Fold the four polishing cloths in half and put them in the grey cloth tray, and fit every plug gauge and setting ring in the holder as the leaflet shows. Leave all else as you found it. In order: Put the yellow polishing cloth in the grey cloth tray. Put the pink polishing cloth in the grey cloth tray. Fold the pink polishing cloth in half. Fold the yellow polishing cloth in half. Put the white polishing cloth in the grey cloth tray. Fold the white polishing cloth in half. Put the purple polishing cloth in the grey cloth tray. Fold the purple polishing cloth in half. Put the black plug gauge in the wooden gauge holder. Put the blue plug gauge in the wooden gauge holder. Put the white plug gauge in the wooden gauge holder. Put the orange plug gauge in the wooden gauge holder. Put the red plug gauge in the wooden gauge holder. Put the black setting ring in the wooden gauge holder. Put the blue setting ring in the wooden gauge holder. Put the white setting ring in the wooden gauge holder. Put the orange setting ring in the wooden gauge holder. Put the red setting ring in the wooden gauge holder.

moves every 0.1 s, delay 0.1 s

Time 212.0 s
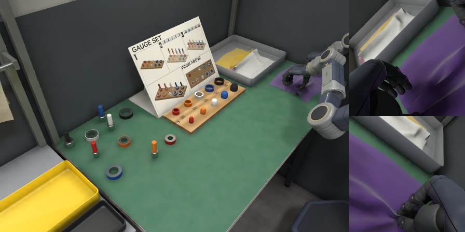C541 R666691550497600502430497571000t516539623i522551626m506549626r487547621l472550609e709670464 L637687516500600508552507415038t515480625i521427625m504427625r488426622l473424609e623653417

L500505499501500500500
L500505499
L499505499
L500505500500501500500
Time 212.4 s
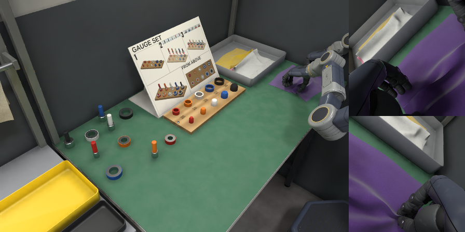C541 R667691550497600502430496571000t516539623i522551626m506549626r487547621l472550609e709670464 L638689516500600509552507415039t516480625i521427625m504427625r488426622l473424609e623654417

hold
L501501499
hold
hold
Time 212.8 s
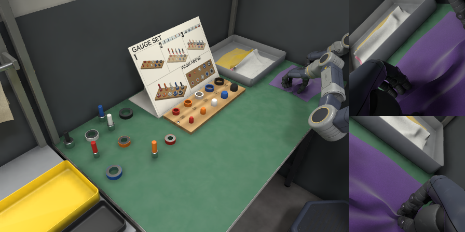C541 R666691550497600502430497571000t516539623i522551626m506549626r487547621l472550609e709670465 L637690517500600508551507414038t515480625i521427625m504427625r488426622l473424609e623654416

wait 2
Lt500494500i500505500m500504500r500505500l500505500
hold
Lt500494500i500505500m500504500r500505500l500505500
Lt500494499i500505500m500504500r500505500l500505500
Lt500494499i500505500m500504500r500505500l500505500
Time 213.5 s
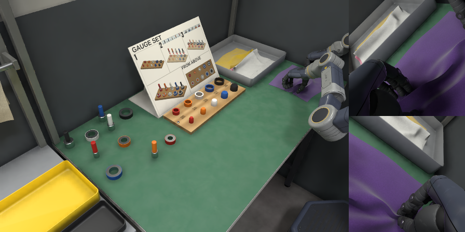C541 R666691550497600502430497571000t516539623i522551626m506549626r487547621l472550609e709670465 L638690516500600508551507414030t515476625i521432625m504431625r488431622l473429609e623654416

Li500505500m500504500r500505500l500505500
Lt500496500i500505500m500504500r500505500l500505500
Lt500497500i500505500m500504500r500505500l500505500
Lt500497500i500505500m500504500r500505500l500505500
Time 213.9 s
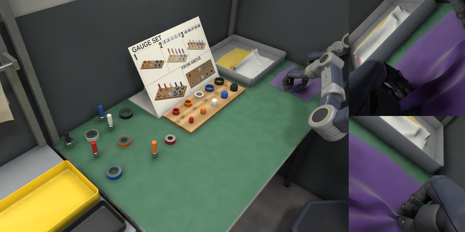C541 R666691550497600502430497571000t516539623i522550626m506549626r487547621l472550609e709670465 L637690517500600508551507414019t515471624i521438625m504436625r488438622l472436609e623654416

Lt500496500i500505500m500504500r500505500l500505500
Lt500496500i500505500m500504500r500505500l500505500
Lt500496500i500506500m500504500r500506500l500505500
Lt500496500i500506500m500504500r500506500l500505500
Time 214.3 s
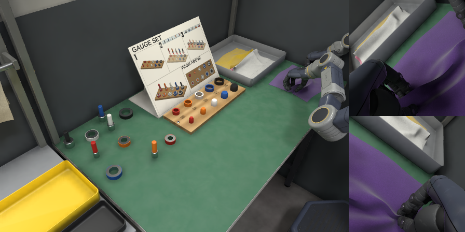C541 R666691550497600502430497571000t516539623i522550626m506549626r487547621l472550609e709670465 L637690517500600508551507414008t515466624i521445626m504442625r488445622l472443609e623654416

Lt500496500i500506499m500504500r500506500l500505500
Lt500495500i500507498m500504500r500506500l500505500
Lt500495500m500505500l501505500
Lt500494500m500505500
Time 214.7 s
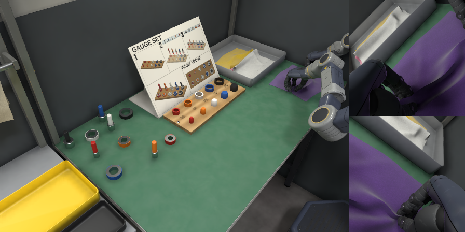C541 R666691550497600502430497571000t516539623i522551626m506549626r487547621l472550609e709670465 L638690517500600509551507414002t515464625i521448626m504446625r487451622l472448609e623654416

Lt500498499i500504499m500505500
Li500501500m500505500l500501500
Lt500490497i499504498m500502498
Lt502474491i498511495m500505496
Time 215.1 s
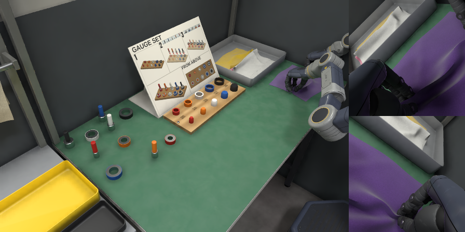C541 R666691550497600502430497571000t516539623i522550626m506549626r487547621l472550609e709670465 L637690517500600509551507414001t515465625i521449626m504450626r487453622l472451609e623654416

Lt504461482i498518491m501508494
Lt505459478i498523489m501511494
hold
L500500499
hold
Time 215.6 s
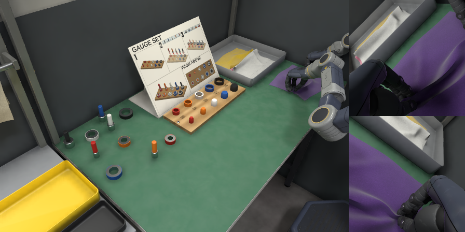C541 R666691550497600502430497571000t516539623i522551626m506549626r487547621l472550609e709670465 L637690517500600509551507414000t516460625i521447626m505448625r487453622l472451609e623654416

Lt505460477
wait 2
R500497499 L500497499
R500493499 L500493499
R500488500 L500489499
R500484499 L500485499
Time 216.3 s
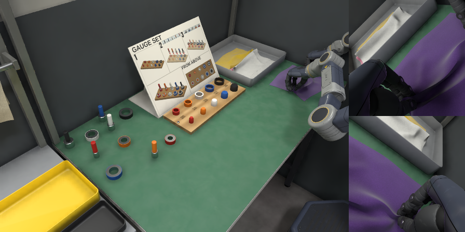C541 R666688550497600501430497571000t516539623i522551626m506549626r487547621l472550609e708670465 L637688516500600508551507414000t516460625i521447626m505449625r487453622l472451609e623654417

R500481499 L500481499
R500479499 L500479499e494491506
R499478498 L499479498500499499500e493491506
R498478497500499501500 L497478498
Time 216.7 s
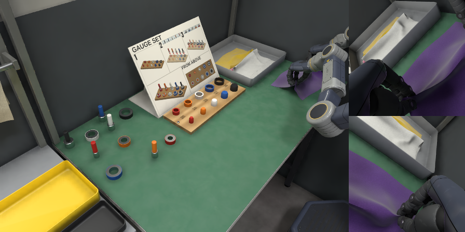C541 R666681550497600502430497571000t516539623i522551626m506549626r487547621l472549609e705668467 L637681516500600509551507415000t516460625i521447626m505449625r487453622l472451609e621652418

R496479497 L496479497500499499500
R496479497500499501500 L495479497500498500500
R495479496500498501500 L495480496500498500500
R495479496 L495480496501498499500
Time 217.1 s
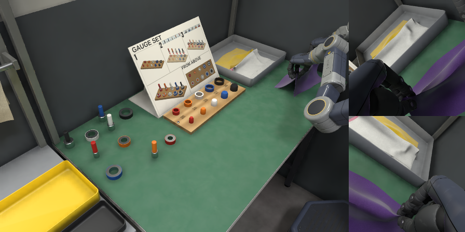C541 R664671549495600501428495570000t516539623i522551626m506549626r487547621l472549609e699665471 L635670515501600509554507416000t516460625i521447626m505449625r487453622l472451609e619648420

R495479496500499500500 L494479496
R495480496500498501500 L494480496500498499500
R495480496 L495480496
R496479496500499501500 L495480497500499500500
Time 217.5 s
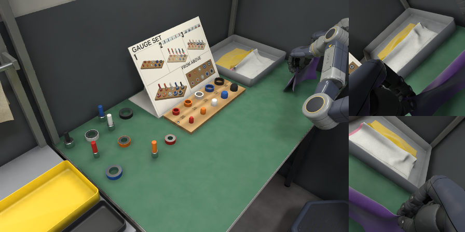C541 R662663547494600501427495568000t516539623i522551626m506549626r487547621l472549609e695663473 L633663514502600509556507417000t516460625i521447626m505449625r487453622l472451609e618647421

R496479496500499501500 L495480497501498500500e493490504
R495479496500498501500 L495479496501498499500
R495479496e485488507 L494479496500498499500
R495480496500499501500 L495480496
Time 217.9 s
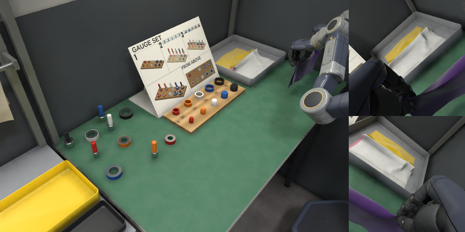C541 R660653546493600501426494567000t516539623i522551626m506549626r487547621l472549609e689658477 L630653513503599510558507419000t516460625i521447626m505449625r487453622l472451609e615642423

R496482496500499501500 L496482497500499500500
R497484496500499501500 L496484497500499499500
R498488497 L498488497500499499500
R498491498500499500500 L498492498
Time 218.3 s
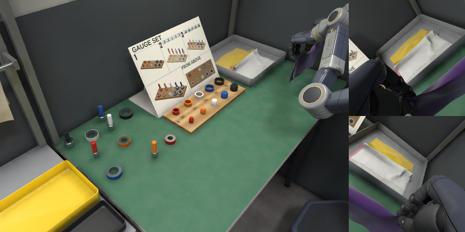C541 R658647545491600501425493566000t516539623i522551626m506549626r487547621l472549609e685655479 L628647512504599510559506420000t516460625i521447626m505449625r487453622l472451609e614639425

L499495499
L500498499
hold
hold
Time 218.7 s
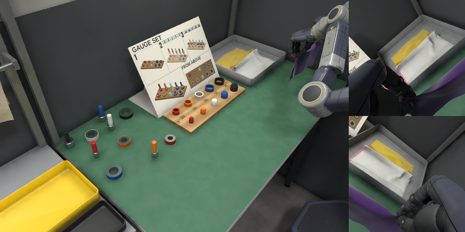C541 R658645545492600501424493565000t516539623i522551626m506549626r487547621l472549609e684654480 L628645512504599510560506420000t516460625i521447626m505449625r487453622l472451609e613638425

hold
hold
hold
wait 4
B503500500
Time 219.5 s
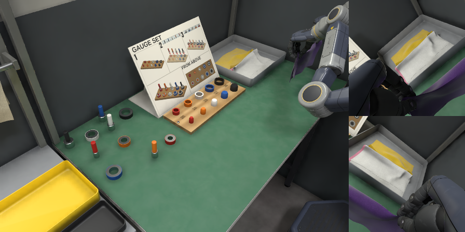C541 R658645545492600501424493565000t516539623i522551626m506549626r487547621l472549609e684654480 L628645512504599510560506420000t516460625i521447626m505449625r487453622l472451609e613638425

B510500500
B521500500
B531500500
B540500500
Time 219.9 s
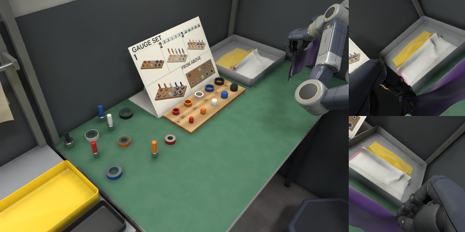C541 R654645548491600501424493565000t516539623i522551626m506549626r487547621l472549609e681654483 L624645516503599511560506420000t516460625i521447626m505449625r488453622l472451609e610638428

B546500500
B549501500
B549501500
L502498497501500500500 B546500500
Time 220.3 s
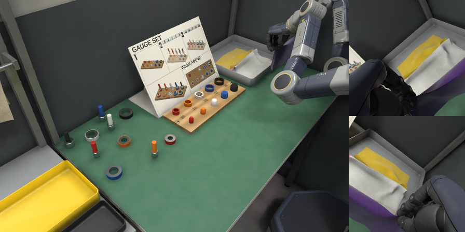C541 R638646563492600501424493565000t516539623i522551626m506549626r487547621l472549609e667654496 L608646530504599510560506420000t516460625i521447626m505449625r487453622l472451609e596638441

B541500501
B535500501
B526500500
B515500500
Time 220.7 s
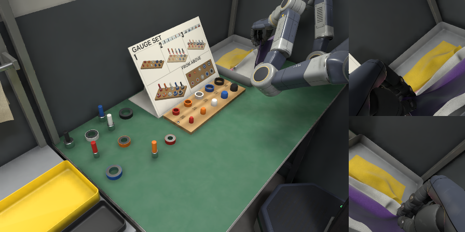C541 R624646575492600501424493565000t516539623i522551626m506549626r487547621l472549609e651654510 L594646542504599511560506420000t516460625i521447626m505449625r487453622l472451609e580638455

hold
hold
hold
hold
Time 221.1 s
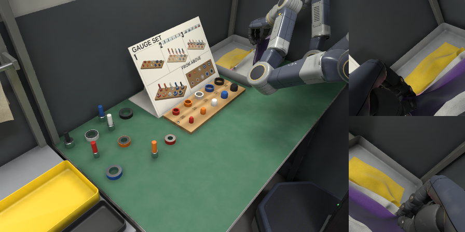C541 R624645575491600501424493565000t516539623i522551626m506549626r487547621l472549609e650654511 L594645542504599511560507420000t516460625i521447626m505449625r488453622l472451609e579638456

hold
hold
hold
hold
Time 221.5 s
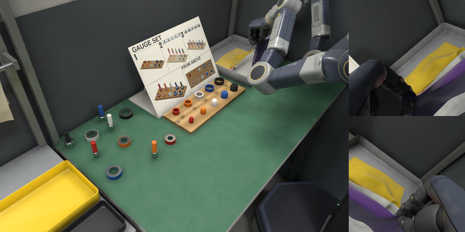C541 R623646576492600501424493565000t516539623i522551626m506549626r487547621l472549609e650654511 L593646543504599511560506420000t516460625i521447626m505449625r487453622l472451609e579638456

hold
hold
hold
hold
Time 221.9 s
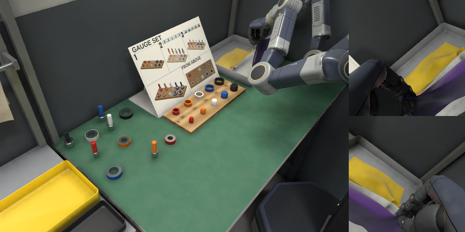C541 R623645575492600501424493565000t516539623i522551626m506549626r487547621l472549609e650654511 L594645543504599511560506420000t516460625i521447626m505449625r487453622l472451609e579638456

hold
hold
hold
hold
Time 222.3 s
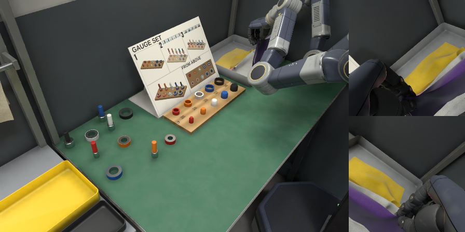C541 R623645575492600501424493565000t516539623i522551626m506549626r487547621l472549609e650654511 L594645543504599511560506420000t516460625i521447626m505449625r488453622l472451609e579638456

hold
hold
hold
hold
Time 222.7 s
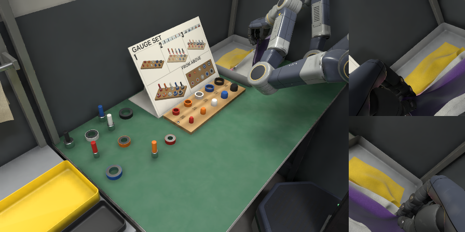C541 R623645575492600501424493565000t516539623i522551626m506549626r487547621l472549609e650654511 L594645543504599511560506420000t516460625i521447626m505449625r488453622l472451609e579638456

hold
hold
R498499501 L498499501
R495499504501500501500 L494499504501500501500
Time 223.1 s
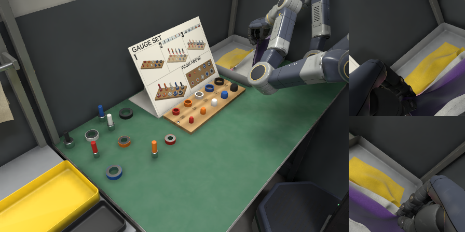C541 R623645576492600501424493565000t516539623i522551626m506549626r487547621l472549609e650653511 L593645543504599511560506420000t516460625i521447626m505449625r487453622l472451609e579638456

R491499508 L491500508
R488500510501500502500 L488500510501500502500
R485500513502500502500 L485499513502500502500
R484500514503500502500 L483500514503500502500
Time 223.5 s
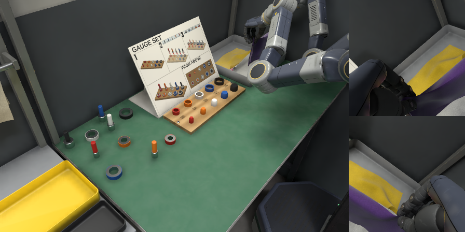C541 R617646581489599502424490565000t516539623i522551626m506549626r487547621l472549609e649652512 L588645548502599513560509420000t516460625i521447626m505449625r488453622l472451609e579637457

R484499515503500503500 L483500515502500502500
R483499515502500503500 L483499515502500503500
R483499515502500502500 L483499515503500503500
R483499514503500502500 L482500515503500502500
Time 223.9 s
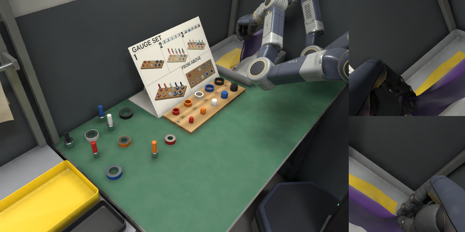C541 R611646587486599505425486564000t516539623i522551626m506549626r487547621l472549609e648650514 L581645554498599515559513420000t516460625i521447626m505449625r488453622l472451609e578635458

R483499515503501503500 L483500515502500502500
R483500515502501503500 L483499514502500503500e498491505
R483500515502500503500 L483499515503499503500e498491505
R483499514503500503500 L483500515503499502500
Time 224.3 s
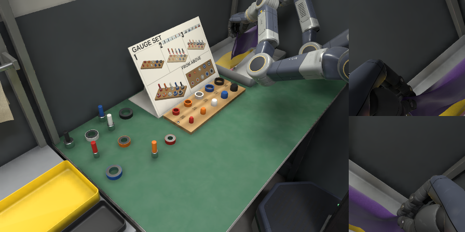C541 R602646595483598508425481564000t516539623i522551626m506549626r487547621l472549609e646647517 L572646563495598519559518421000t516460625i521447626m505449625r488453622l472451609e578631460

R483500514503500502500 L483500515502500502500
R484501515503500502500 L483500514502500503500
R484502515503500503500e496492505 L483501514503500503500
R483503514502500503500 L483504515503500503500
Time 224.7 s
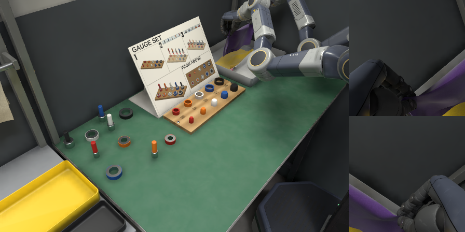C541 R595647601480597511426477563000t516539623i522551626m506549626r487547621l472549609e645645519 L565646569492597521558522422000t516460625i521447626m505449625r488453622l472451609e578629463

R483505513502500503500 L483505514503500503500
R484507514503500503500 L483506514503500503500
R485507514503501503500 L484507514503500503500
R485508513503501503500 L485508513503500503500
